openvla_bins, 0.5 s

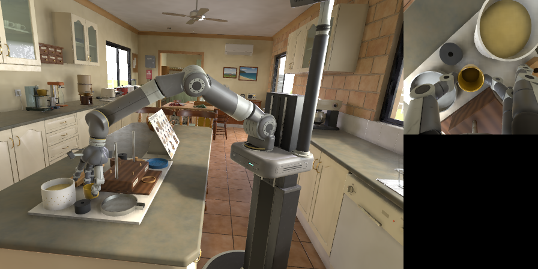R -445 211 920, -18 98 12, -69 -21 69, 51, tips 0 -38 176, 30 107 171, 0 36 178, -30 99 174. Base. Camera 1426, 5 -97 -24

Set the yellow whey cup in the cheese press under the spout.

135 44 109 126 166 138 60 128 128 128 128 128 128 128 128 128 128 125 129 128 128 128
